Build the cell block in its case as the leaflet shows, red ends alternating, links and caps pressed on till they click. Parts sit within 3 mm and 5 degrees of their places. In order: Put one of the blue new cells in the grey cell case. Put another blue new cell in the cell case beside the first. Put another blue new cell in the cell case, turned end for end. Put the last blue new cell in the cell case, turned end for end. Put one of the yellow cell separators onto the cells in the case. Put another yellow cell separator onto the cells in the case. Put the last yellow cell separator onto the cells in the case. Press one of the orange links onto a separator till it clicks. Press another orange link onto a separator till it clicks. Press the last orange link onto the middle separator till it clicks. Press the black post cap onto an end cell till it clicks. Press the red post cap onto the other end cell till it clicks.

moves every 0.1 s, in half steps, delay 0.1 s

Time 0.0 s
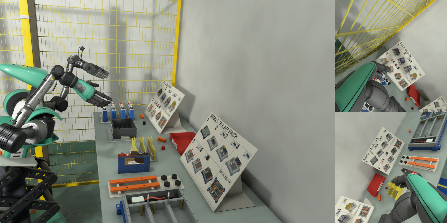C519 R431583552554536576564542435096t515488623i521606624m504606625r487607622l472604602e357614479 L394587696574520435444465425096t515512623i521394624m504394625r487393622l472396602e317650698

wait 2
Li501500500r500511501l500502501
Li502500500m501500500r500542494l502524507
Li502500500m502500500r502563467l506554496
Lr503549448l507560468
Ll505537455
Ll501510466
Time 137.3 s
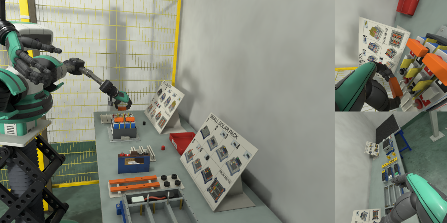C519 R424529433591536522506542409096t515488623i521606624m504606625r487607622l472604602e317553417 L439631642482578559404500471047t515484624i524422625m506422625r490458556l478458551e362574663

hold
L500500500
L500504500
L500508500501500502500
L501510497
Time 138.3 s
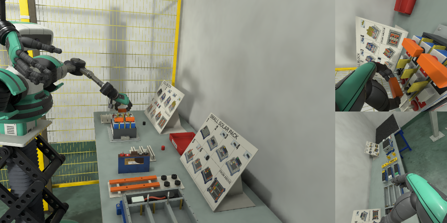C519 R424529433591536522506542409096t515488623i521606624m504606625r487607622l472604602e317552417 L439634642481578560404499471047t515484624i524422625m506422625r490458556l478458551e363575663

L500508500
L500508500
L500508500
L500508500
L499508498
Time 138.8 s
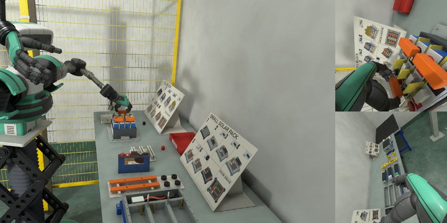C519 R424529433591536522506542409096t515488623i521606624m504606625r487607622l472604602e317552417 L439637642481578560404499471047t515484624i524422625m506422625r490458556l478458551e364575663

L499508498
L500506500
hold
hold
L500504500t502472494i499515498m500514497
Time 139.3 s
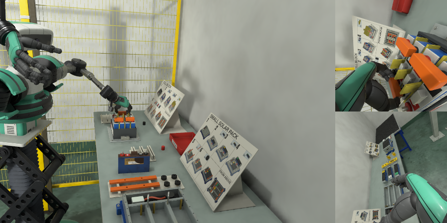C519 R424529433591536522506542409096t515488623i521606624m504606625r487607622l472604602e317552417 L439638642481578560404499471047t514484624i523422625m506422625r490458556l478458551e364576663

L500508500m500515496
L500510500t503471493
L498514501t505471493
L498518501
L498520501
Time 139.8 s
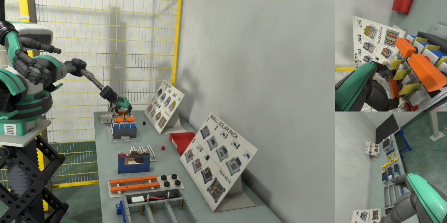C519 R423529433591536522506542409096t515488623i521606624m504606625r487607622l472604602e317552417 L439639642482578560404500471047t511484624i523422625m507421625r490458556l478458551e365576663

L498520501
L497520502498500504500
hold
hold
L498510504
L498502504
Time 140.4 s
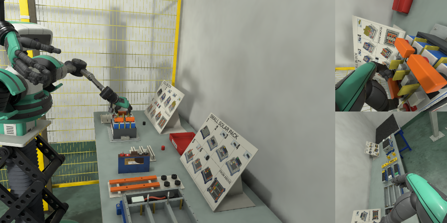C519 R423529432591536522506542409096t515488623i521606624m504606625r487607622l472604602e317552417 L439639642482578560404500471047t510484624i523422625m506422625r490458556l478458551e365576662

L497496502
L498492501
L498492501t503471493m499514496
hold
hold
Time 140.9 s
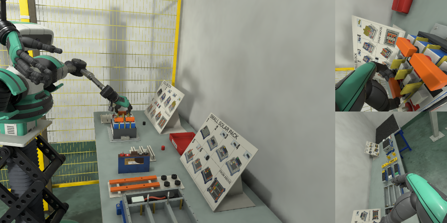C519 R424529433591536522506541409096t515488623i521606624m504606625r487607622l472604602e317553417 L439638642481578560404499471047t513484624i524422625m507422625r490458556l478458551e364576663

L500498500
Lt501478496i499511498m499510498
L500498500t500492499i500504499m500504499
L500496500t500501500i500499500m500499500
Lt500501500i500499500m500499500
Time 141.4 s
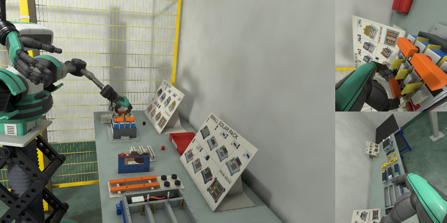C519 R424529433591536522506541409096t515488623i521606624m504606625r487607622l472604602e317552417 L439638642481578560404499471049t513485624i524421625m507421625r490458556l478458551e364576663

L500496500t500501500i500498500m500498500
Lt500502500i500498500m500498500
Lt500506500i500495500m500495500r500501501l500501501
Lt501507500i500494500m500494500r500503503l500500503
Lm500496500r500502506l500501503
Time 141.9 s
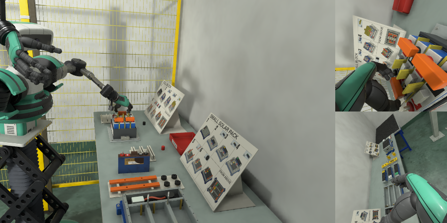C519 R424529433591536522506542409096t515488623i521606624m504606625r487607622l472604602e317552417 L439637642481578560404499471059t513490624i524417625m507416625r490458557l478459552e364576663

Lt502502500l501503504
L499500498499500498500t501500500r500500503l501502504
L499502498496500498500r500500502l501501504
L498504501493500497500r500500502
L498504501r500500502
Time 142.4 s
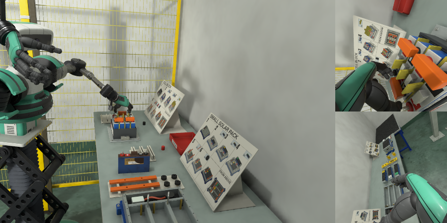C519 R424529433591536522506542409096t515488623i521606624m504606625r487607622l472604602e317552417 L439637642482579558404499471065t515493624i524413625m507414625r490460563l479461558e364576663

L500502500r500500502l500500501
L502500499499500498500
L500500500
hold
Lt500497500i500503500m500503500r500500501
L500502500t500494500i500505500m500505500
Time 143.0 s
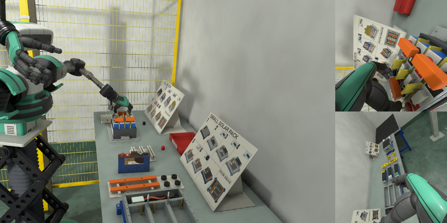C519 R424529433591536522506542409096t515488623i521606624m504606625r487607622l472604602e317552417 L439638642483580557404500471064t515493624i524413625m507414625r490460565l479461559e362575663

Li500505500
Lt500495500i500505500m500505500
Lt500496500i500505500m500505500
Lt500496500i500505500m500505500
Lt500499500i499501500m499500500
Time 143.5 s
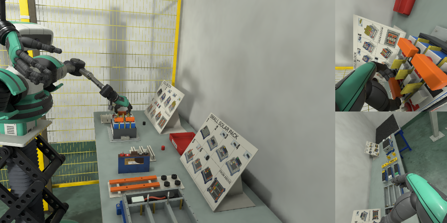C519 R424529433591536522506542409096t515488623i521606624m504606625r487607622l472604602e317552417 L439638642483580557404500471051t515486624i524421625m507420625r490460566l479461559e362576663

Lt501489499i499505500m499505499r500499498l500499499
Lt502478496i499510498m499510497r500500497l501500497
Lt502471494i499514498m500514497r500500497l501499497
L500500500m500513497r500500497
Lt502469492i499517497m500516496r500500497l500500498
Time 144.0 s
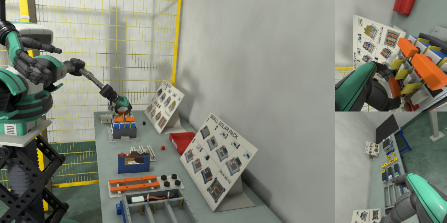C519 R424529433591536522506542409096t515488623i521606624m504606625r487607622l472604602e317552417 L439638642483580557404500471048t515484624i524422625m506422625r490460563l479460556e362576663

L500504500t502468492r500500497l500500498
L500508500r500500497l500500498
L500512500i498517497r500499497l500499498
L500516500l500499498
L498520501t506468491r500499498l500499498
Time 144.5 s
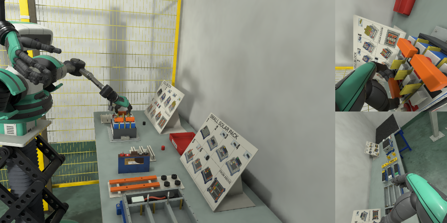C519 R423529433591536522506542409096t515488623i521606624m504606625r487607622l472604602e317552417 L439639642483580557404501471047t512484624i524423625m506422625r490459559l479460553e363576663

L498524501
hold
L498522504t507467492r499499499l500499499
L498522504
L498520504
L498510504r500499499
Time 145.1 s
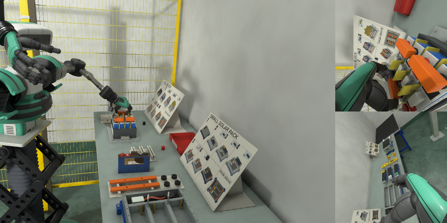C519 R423529432591536522506542409096t515488623i521606624m504606625r487607622l472604602e317552417 L439639641484580557404502471047t510484624i523423625m506422625r490458557l478458551e364576663

L498500504
L498494504
L498490501
L498490501t504467492r500499500
hold
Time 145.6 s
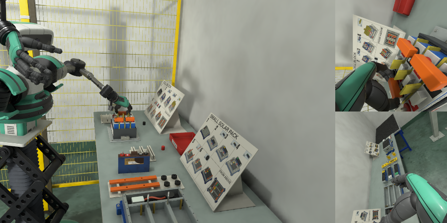C519 R424529433591536522506541409096t515488623i521606624m504606625r487607622l472604602e317553417 L439639642483581557404500471047t513484624i524423625m507422625r490457556l478458551e363576663

hold
hold
L500498500t501475495i499513498m499512497
L500496500t500491499i500504499m500504499
Lt500501500i500499500m500499500
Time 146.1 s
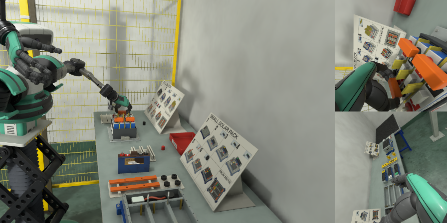C519 R424529433591536522506542409096t515488623i521606624m504606625r487607622l472604602e317552417 L439638642483580557404500471047t513484624i524422625m507422625r490457556l478458551e362576663

L500496500i500499500
Lt500501500i500498500m500498500
L500498500t500502500i500498500m500498500
Lt500506500i500495500m500494500r500501501l500501501
Lt501508500i500493500m500493500r500500503l500500503
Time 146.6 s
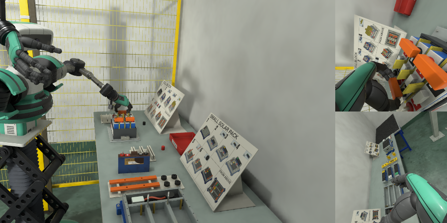C519 R424529433591536522506542409096t515488623i521606624m504606625r487607622l472604602e317552417 L439637642482580557404500471053t513487624i524419625m507419625r490457556l478458551e362575663

Lt502505500i500496500m500496500r500501504l500501503
Lr500503505l501502505
Lt501499500r500502506l501501503
L500504500498502501500l500500503
L500508500r500500502l500500502
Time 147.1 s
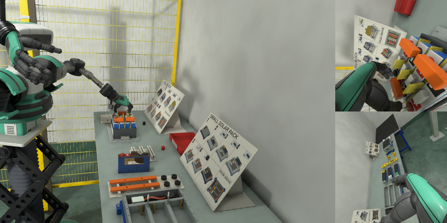C519 R424529433591536522506542409096t515488623i521606624m504606625r487607622l472604602e317552417 L439637642483580557404500471065t515493624i524414625m507413625r490460562l478460556e362575663

Lr500500502
hold
Ll501500501
hold
Lt500496500i500504500m500503500l501501501
L500502500t500495500i500505500m500505500l500501501
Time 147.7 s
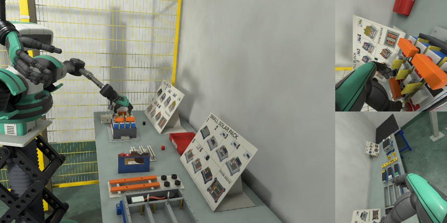C519 R424529433591536522506542409096t515488623i521606624m504606625r487607622l472604602e317552417 L439638642483581556404499472064t515493624i524414625m507413625r490460566l479460559e362576663

Lt500495500i500505500m500505500
Lt500495500i500505500m500505500
Lt500496500i500505500m500505500
Lt500496500i500505500m500505500
Lt500501500i499500500m499500500
Lt501489499i499505499m499505499r500500499l500500499
